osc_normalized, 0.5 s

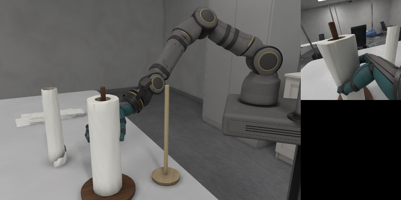R 434 496 153, -24 79 -56, 96 29 0, 67, tips 13 1 105, 18 81 105, 3 80 105. Camera 141 985 406, 33 -90 -27, -94 -34 0

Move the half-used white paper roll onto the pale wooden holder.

[-0.001, -0.001, 0.419, 0.000, 0.000, 0.000, -0.19, 0.000, 0.000, 0.000, 0.000, 0.000, 0.000, 0.000, -0.009, 0.000]
